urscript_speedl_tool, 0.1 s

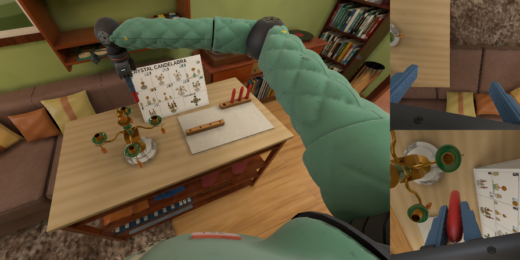R -285 401 570, 1 100 -3, -38 4 92, 19. L -717 143 288, 0 100 0, -99 0 -16, 110. Base. Head -9 50. Camera 700, -2 78 63, 100 3 0

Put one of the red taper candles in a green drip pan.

speedl(in_tool([0.176, 0.004, -0.032, 0.01, -0.01, -0.04]), a=5) # right
rq_move(255) # right
speedl(in_tool([0.000, 0.000, 0.000, 0.00, 0.00, 0.00]), a=5) # left
rq_move(0) # left
set_base([0.000, 0.000, 0.00])
set_head([0.00, 0.00])
